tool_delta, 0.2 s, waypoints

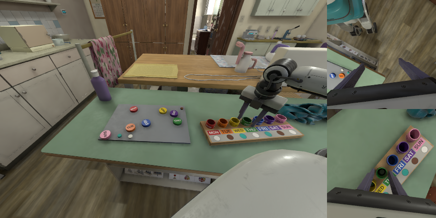R 405 382 371, 16 98 12, 61 0 -79, 53. L -392 180 39, 0 100 0, -85 0 -52, 128. Head -32 40. Camera 1363, 0 64 77, 100 0 0

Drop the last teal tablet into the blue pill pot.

R503500483 L500500500500500500500 E501501
